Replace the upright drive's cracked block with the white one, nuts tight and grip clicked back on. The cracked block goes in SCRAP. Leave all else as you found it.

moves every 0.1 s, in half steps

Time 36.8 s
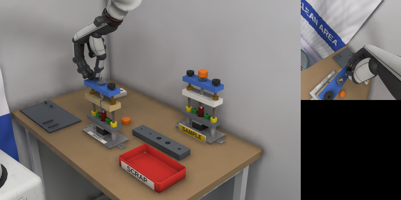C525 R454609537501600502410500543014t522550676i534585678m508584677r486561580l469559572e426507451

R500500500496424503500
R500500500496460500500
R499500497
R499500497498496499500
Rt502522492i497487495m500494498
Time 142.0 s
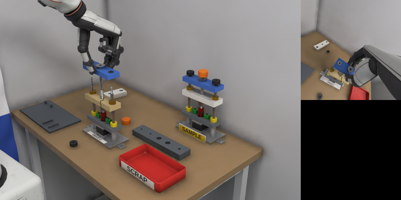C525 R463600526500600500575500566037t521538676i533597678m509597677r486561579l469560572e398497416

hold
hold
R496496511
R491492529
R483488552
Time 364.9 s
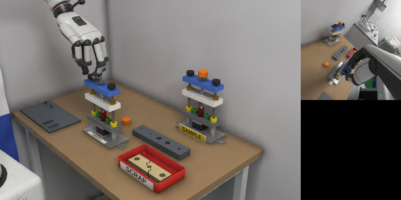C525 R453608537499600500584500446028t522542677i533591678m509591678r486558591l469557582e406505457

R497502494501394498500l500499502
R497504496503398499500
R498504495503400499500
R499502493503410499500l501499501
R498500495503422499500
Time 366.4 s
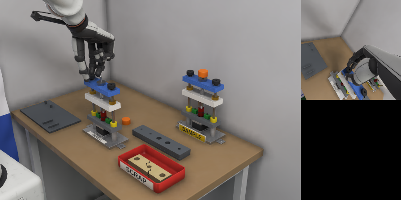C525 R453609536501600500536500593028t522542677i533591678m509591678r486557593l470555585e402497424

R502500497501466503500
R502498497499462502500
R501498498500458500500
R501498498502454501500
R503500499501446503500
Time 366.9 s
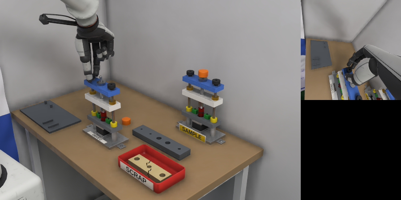C525 R453609536501600500504500600028t522542677i533591678m509591678r486557593l470555585e406497428

R503500499501436503500
R503500499499424502500
R503500499499414502500
R503500499499404502500
R504502497498396503500
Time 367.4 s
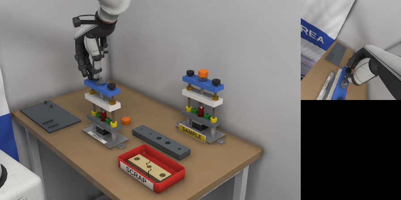C525 R454609537501600501433500574028t522542677i533591678m509591678r486557593l470555585e419502443

R503502499496392503500
R503502499496400503500t500503500i500496500m500497500
R501502498495428502500t500505500i500494500m500495500
R499502497496462500500i500494500
R500500496496484500500t500504500i500499499m500495500
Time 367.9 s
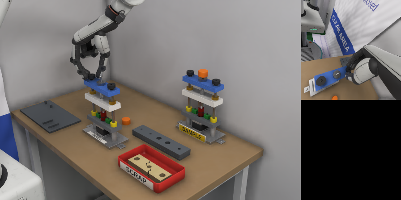C525 R454609537500600502400500509020t522546677i534588679m509587678r486557593l470555585e430513460

Rt499500500i500497499m500501500
Rt501509497i499493498m500496498r500500498l500501498
Rt502517494i498489497m500493496r500500496l501500496
R500498496500508500500t501515495l501501496
R500498496500534500500t501516495i498490497m499493497r500500496l501501496
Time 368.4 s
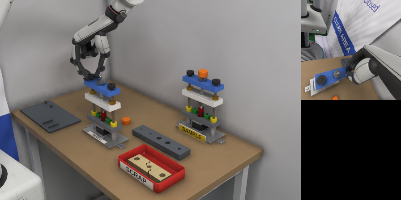C525 R454610537500600500400500509016t521548676i533586678m509585677r486557590l470556581e430513460

R500500496500564500500t502518494i498489496m499492497r499500496l501501496
R498500495501588498500t503520494i498488496m499491497r499500496
R498500495501602498500t504521493i498487496r500501496l500501497
R498500495504606497500r500501496l500501497
R498500495504604497500t505521493r500501496l500501497
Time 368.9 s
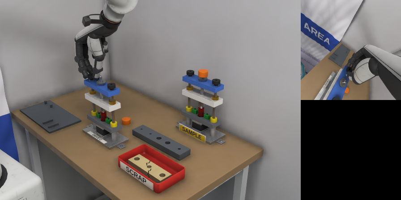C525 R454610536499600498430501571014t520549675i534585678m508583676r486558585l470557577e420502443

R496498495504590497500r499501496l500501497
R496498495502580497500
R497500496502568497500
R497500498502558497500r500502499l500501499
R497498498501550498500
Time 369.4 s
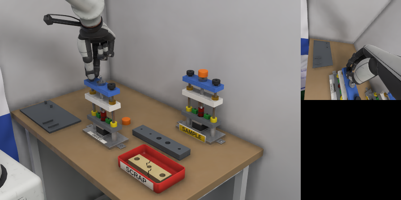C525 R454610536499600500498500600014t519549675i534585678m508583677r486559580l469559573e406497429

R497500498499544497500
R498500499499538497500
R497500498501534498500
R498500499501530498500
R498500499499530497500
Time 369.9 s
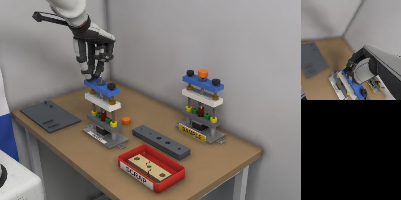C525 R453610536499600500538500593013t520549675i534584678m508583677r486560580l469560572e402497424

R498498499499530497500t506521493r500501499
R498500499498528499500
R497500501498530499500
R497500501498534499500
R498500499500538500500
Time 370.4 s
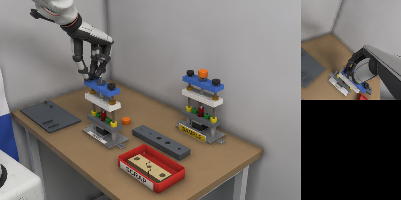C525 R453610536499600500563500578013t521549675i534584678m508584677r486561579l469560572e401497424

R497500501500544500500
R497500501499550497500
R497500501497564496500
R496500503498578499500
R498500503498588499500
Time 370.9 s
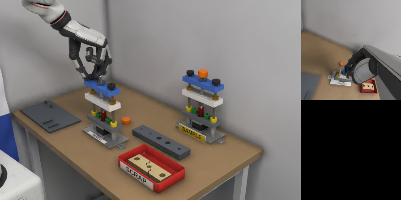C525 R453610536500600501594500534013t521550675i534585678m508584677r486561579l469560572e402497431

R500500504498596499500
R500500504497600501500t504520493i497487495
R501500503497604501500
R501500503497608501500
R501498503497610501500
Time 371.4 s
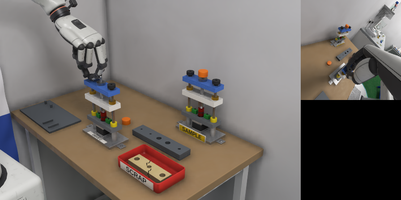C525 R453610537501600501583500444013t521549675i534584678m508584677r486561579l469560572e406505457

R503500502497610501500
R504500500499610502500
R503500499501610503500
R503500499501610503500
R501500498501608503500t507519494m500490496
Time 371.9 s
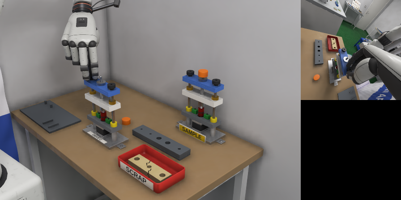C525 R454610538501600500493500400013t519550675i534584677m508586677r486561579l469560572e418520476

R501500498501608503500
R499498497501608503500
R499498497503602504500m500488495
R499498497503586502500
R498498499503554502500t511519494i497489496
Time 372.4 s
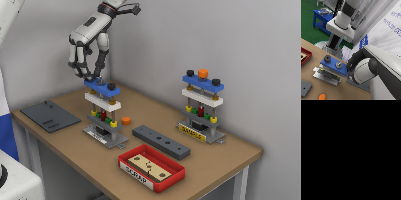C525 R455610536501600498416500446013t520550675i534582677m508588678r486561579l469560572e430522473

R496498503503524502500t507519494m500484494
hold
R496498507504502500500t502518494
hold
hold
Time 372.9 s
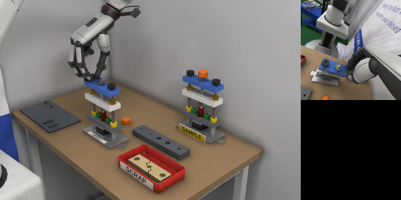C525 R455610536500600500411500455012t524551675i534580676m509588678r486561579l469560572e431520471

R496494507t501511496i499495498m499490496
R496492507t500502500i500499500m500498500
Rt500499500i500501500m500501500
Rt500499500i499501500m500501500
Rt499498499i499500499m500502499
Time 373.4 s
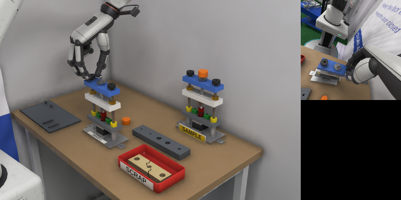C525 R454609537500600500411500455018t525549676i535586678m509590679r486561579l469560572e431520471

R498496499500500500500t500498500i499500499m500503500
Rt500497500m500502500
Rt500498500i499499499
R501496498t500498500i499501499m500501500r500500501l500500501
R501478498t498491501i499510500m500507500r500499502l500500504
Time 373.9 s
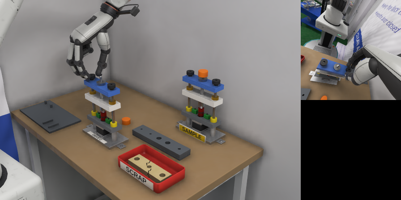C525 R454608537500600500411500455024t524545676i534588677m509593678r486561580l468560573e430520471

R501460498500498500500t498488501i499514500m500508500r500497509l501497507
R504452500500488500500i500512501r500498506l501497508
R510456503500476500500t498494500i500505501r500496506l501498506
R517470507500462500500r500498505
R524486511498450499500t499499500l501500502
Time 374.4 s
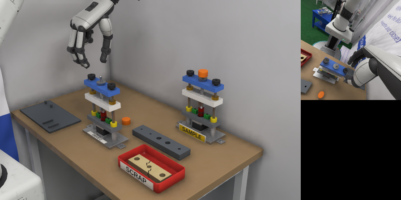C525 R457598539499600501422500437046t521533676i533600678m509600678r486556590l469557582e430522473

R527502513498442499500r500500503l501500502
R527510513498436499500r500501502
R532514513498430499500r500501502l500499502
R532516516498424499500r500501502
R536518518499416497500
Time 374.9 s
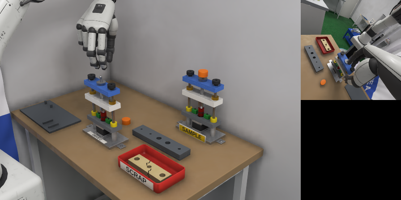C525 R465601543499600500476500403046t521533676i533600678m509600678r486557593l469556585e428530482

R540520518499412497500
R542526519501408498500
R541534521501408498500
R538550519501414498500
R534566517502422497500
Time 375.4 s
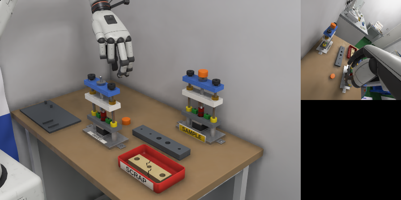C525 R476612549499600499554500416046t521533676i533600678m509600678r486557594l469555585e422525480

R525588512502444497500
R512608507504466497500
R506620501503484499500
R501614498
R500592496
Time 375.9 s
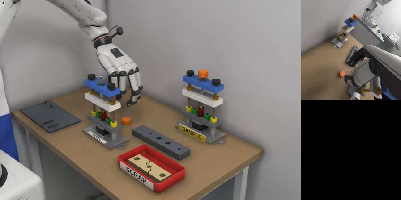C525 R479641551499600499572500430046t521533676i533600678m509600678r486557594l469555585e422528483

R498564495
R499532497
R499510497
hold
hold
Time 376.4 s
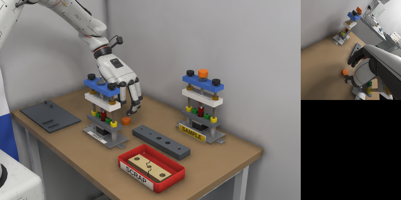C525 R479647551500600500572500430046t521533676i533600678m509600678r486557594l469555585e423531486

R500514496
R499530493
R499542493
R500542496
R499534497
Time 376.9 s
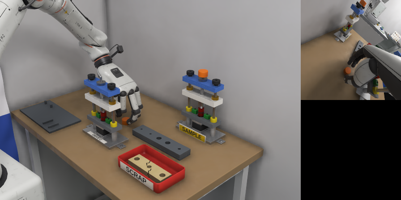C525 R479657550500600499572500430046t521533676i533600678m509600678r486557594l469555585e423535488

R501520498
R501508498
hold
R499498497
Rt500502500i500498500m500496499
Rt500508500i500492500m500491499
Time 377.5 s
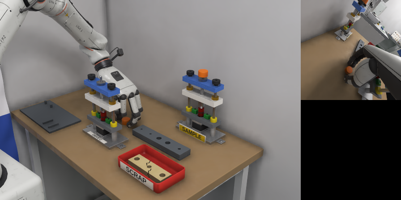C525 R479659550500600500571500430045t521533676i533600678m509600678r486557594l469555585e424536489

Rt500511500i500489500m500487500
Rt500511500i500488500m500488500
Rt500510500i500489500m500495500
Rt500500499i501500500
Rt501509497i499497498m500496498r500500498l501500498
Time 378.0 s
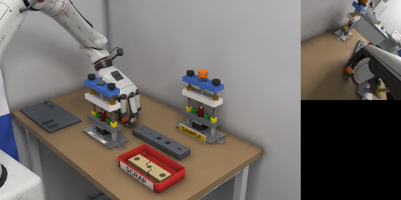C525 R479658550500600500572500430026t521541677i534589679m509588678r486557594l469555585e424536489

Rt502518494i498493497m499491496r500500496l501501496
R501496498t503524492i498489496m499489495
R501486498r500500496l501501496
R501474498t502523493i498487496m500489495r499500496l501501497
R499468497r499500496l501501497
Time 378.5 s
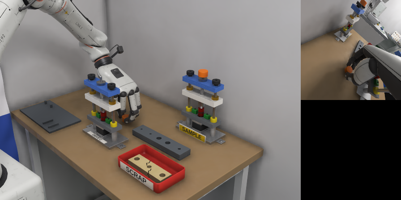C525 R479655550500600500572500430022t522544676i534589678m509587677r486557587l470557579e424535488

R499472497r500501496l500501497
R499482497m500489496r500501496l500501497
hold
Rr500501496l500501497
hold
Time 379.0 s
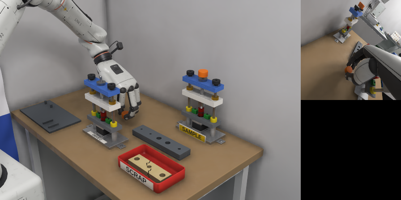C525 R479652550500600500572500430022t522544676i534589678m509587678r486558582l469559574e423533487

R501494498r499501497l500501497
R501476498r499502498
R501452498
R501420498
R501394498
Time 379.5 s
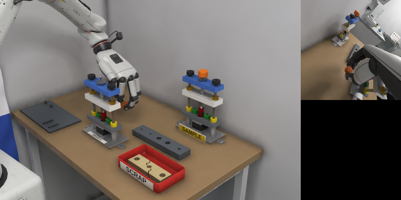C525 R479640550500600500572500430022t522544676i534589678m509587678r486560579l469560572e422529484

R499378497500498500500
R497376494500492500500
R491382483498476499500
R485392473498460499500
R480412466500446500500
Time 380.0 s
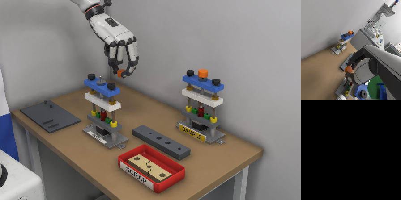C525 R477609546500600500585500448022t522544676i534589678m509587678r486560579l469560572e416514469

R477432462500438500500
R475446459500434500500
R474454456500430500500
R472460455500426500500
R472462452500424500500
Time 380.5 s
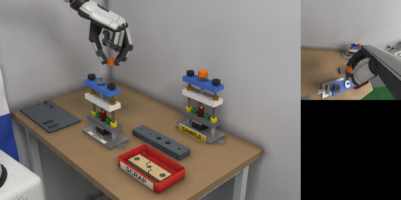C525 R470596536500600499599500512022t522544676i534589678m509587678r486560579l469560572e406499438

R472464452502426501500
R472468455502428501500
R479484463502440501500
R486500472502454501500
R492522482501470503500
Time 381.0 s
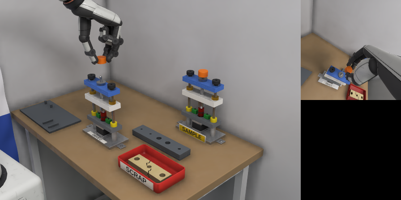C525 R464593526501600500577499564022t522544676i534589678m509587678r486560579l469560572e397497414

R494532490501486503500
R497526496
R499510497500500500500
R501500498500500500500
hold
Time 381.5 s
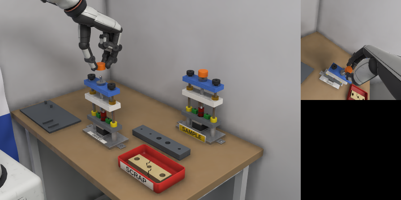C525 R463597525500600500575500567022t522544676i534589678m509587678r486560579l469560572e397497414

hold
R496514500
R493530501
R496532500t501522493r500501500
R500520500
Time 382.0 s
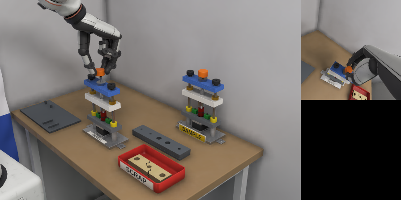C525 R462603526500600500575500566022t522544676i534589678m509587678r486560579l469560572e398497416

R501510498
hold
hold
R499506497t502526491i498485495m499487494
R499512497t503536487i497480493m499482492
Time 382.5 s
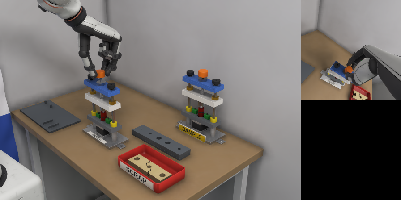C525 R462604526500600500575500566022t522544676i534589678m509586677r486561579l469560572e398497417

R499518497t503537486i497479493m499481492
R499522497t503538485
R498520499
R499518497t504538485
R499526497
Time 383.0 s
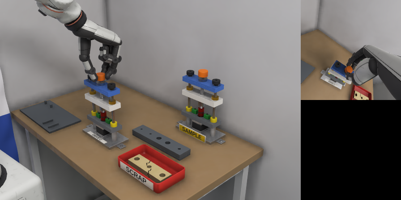C525 R463607526501600501575499566020t521545676i534587678m509585677r486561579l469560572e399496418

R499530497
hold
hold
R497518496
R497510496
